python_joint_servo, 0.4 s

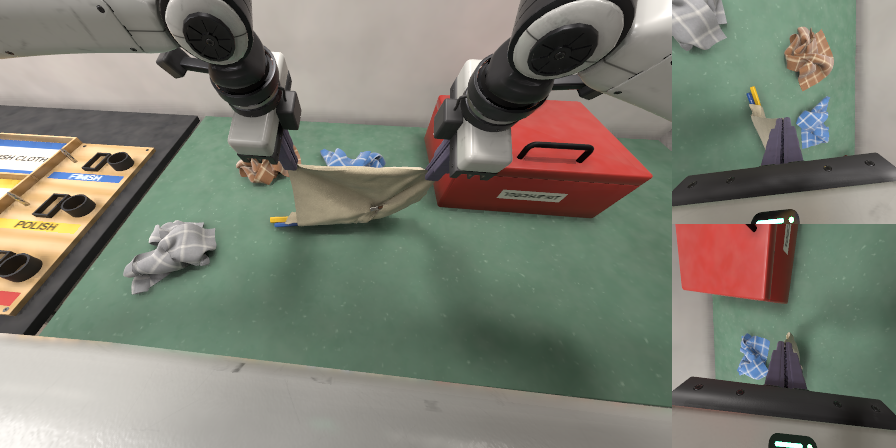R joints 90 38 -74 117 75 -100 -14, 477 -134 981, 40 0 -92, -92 1 -40, 2. L joints 110 38 -96 116 84 -83 -13, 480 128 980, 39 -1 -92, 92 -1 39, 2. Torso joints 309. Base. Head 6 54. Camera 142 8 1268, 58 6 -81, 10 -99 0
right.servo_j([1.579, 0.661, -1.287, 2.046, 1.301, -1.738, -0.239])
right.gripper.move(0.002)
left.servo_j([1.916, 0.670, -1.677, 2.027, 1.466, -1.452, -0.220])
left.gripper.move(0.002)
torso.move(0.309)
base.move(0.000, 0.000, 0.000)
head.move(0.101, 0.949)

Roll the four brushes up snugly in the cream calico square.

right.servo_j([1.606, 0.651, -1.285, 2.014, 1.244, -1.722, -0.272])
right.gripper.move(0.000)
left.servo_j([1.949, 0.664, -1.689, 2.001, 1.413, -1.425, -0.232])
left.gripper.move(0.000)
